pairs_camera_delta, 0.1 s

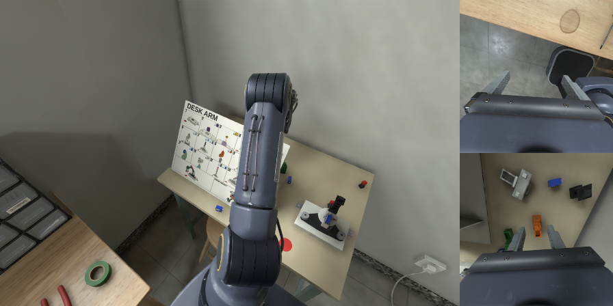R 190 -45 910, -1 67 74, 34 -69 64, 46. L -444 580 121, 0 67 74, 41 -68 61, 110. Base. Camera 715, 0 -67 -74

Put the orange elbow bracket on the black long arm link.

R: position x=+1 y=+16 z=+18 rotation rx=-0.1 ry=+0.4 rz=-0.3 | L: position x=+0 y=+0 z=+0 rotation rx=+0.1 ry=+0.0 rz=+0.0 | base forward=+0 left=+0 turn_left=+0.0
